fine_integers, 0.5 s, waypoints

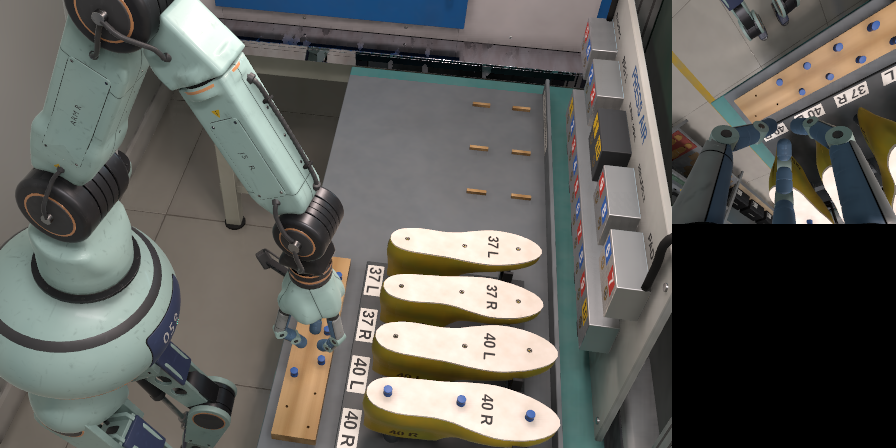R 334 -65 161, 0 -1 -100, 87 50 0, 19, tips 0 -17 146, 15 8 147, -15 9 146. Base. Camera 473 -718 1137, -11 67 -74, 99 16 0
33402,-6543,16139,15684,27135,-52,1879,0,-1750,14612,1495,842,14671,-1504,899,14627,0,0,0

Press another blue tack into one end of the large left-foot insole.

29825,-5497,7122,15720,27175,-39,1873,0,-1759,14612,1513,800,14613,-1498,841,14625,2,15,0
